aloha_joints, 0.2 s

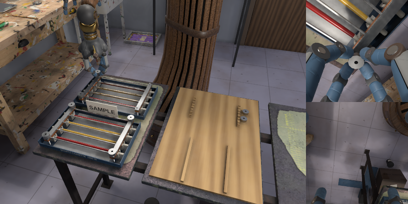R joints 84 65 -101 133 64 -100 -41, 462 -353 237, 0 0 -100, 0 100 0, 195, tips 0 -110 179, 109 0 179, 0 109 179, -109 0 179. L joints -54 88 130 93 -84 -51 162, 634 77 76, 0 0 -100, 91 41 0, 21, tips 0 20 178, 22 1 178, 0 -21 178, -19 0 178. Torso joints 489. Camera 1049 1027 730, -48 -59 -65, -77 63 -1
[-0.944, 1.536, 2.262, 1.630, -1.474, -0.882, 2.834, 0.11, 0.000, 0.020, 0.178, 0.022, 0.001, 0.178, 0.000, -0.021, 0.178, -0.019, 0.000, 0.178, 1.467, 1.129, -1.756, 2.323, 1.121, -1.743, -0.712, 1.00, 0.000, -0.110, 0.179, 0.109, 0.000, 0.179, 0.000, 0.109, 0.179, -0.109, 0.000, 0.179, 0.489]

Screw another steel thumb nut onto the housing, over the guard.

[-0.945, 1.537, 2.264, 1.635, -1.469, -0.880, 2.828, 0.03, 0.001, 0.007, 0.171, 0.001, -0.001, 0.167, 0.000, -0.001, 0.167, -0.001, 0.001, 0.168, 1.467, 1.129, -1.756, 2.322, 1.121, -1.744, -0.712, 1.00, 0.000, -0.110, 0.179, 0.109, 0.000, 0.179, 0.000, 0.109, 0.179, -0.109, 0.000, 0.179, 0.489]
